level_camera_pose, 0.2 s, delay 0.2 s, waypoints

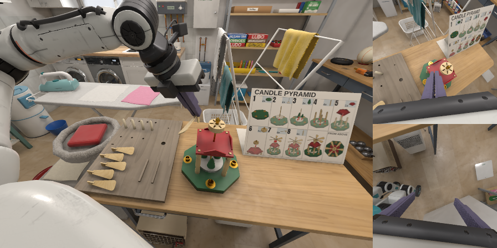R 470 378 -194, 0 100 0, 86 0 -51, 128. L 29 233 349, 42 86 31, 85 -24 -48, 3. Base. Head 31 39. Camera 511, 0 63 78, 100 0 0
R618594201500600500586500449128 L507558337542586531585476452003 B500500500 E500500

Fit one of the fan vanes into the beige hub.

R618594201500600500585500448128 L520556333547585524577474442000 E499500
